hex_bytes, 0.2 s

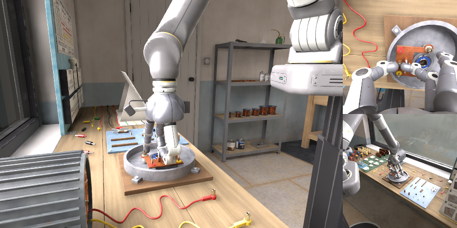R -14 238 514, 1 100 -4, -31 4 95, 4, tips 0 -16 159, 30 100 174, 0 12 161, -30 101 174. Base. Camera 286, 0 22 98, 100 0 0

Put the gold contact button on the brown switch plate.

800800800800800800F658007D381380080080080083A814800800800800800800
